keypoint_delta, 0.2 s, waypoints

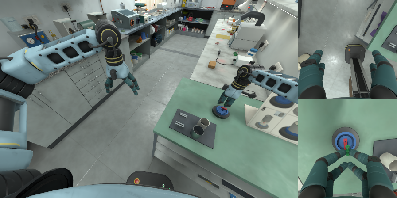R 457 482 382, 0 100 -2, -57 -2 -82, 5, tips 19 -10 130, 19 11 130, -19 7 131, -19 -6 131. L -121 319 336, 0 100 0, 99 0 -12, 112, tips 19 66 131, 19 -66 131, -19 -66 131, -19 66 131. Base. Camera 577, 0 76 65, 100 0 0

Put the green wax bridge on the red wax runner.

R506505501499500497505500505t500503499i500496499m500495498r500505498 L499500500 B500500501
